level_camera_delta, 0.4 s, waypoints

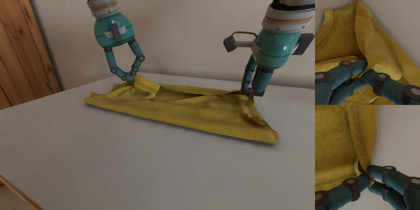R 232 107 300, 18 91 38, 39 -42 82, 0, tips 0 -5 141, 12 7 145, -12 8 145. L -75 81 371, 21 93 29, 91 -30 29, 0, tips 0 3 141, 12 -7 145, -12 -6 145. Base. Head 24 26. Camera 948, 0 44 90, 100 0 0

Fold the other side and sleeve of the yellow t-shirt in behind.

R499502496502500498500t500519489i500481491m500482491 L497507495501501498500t500481488i500520490m500518490
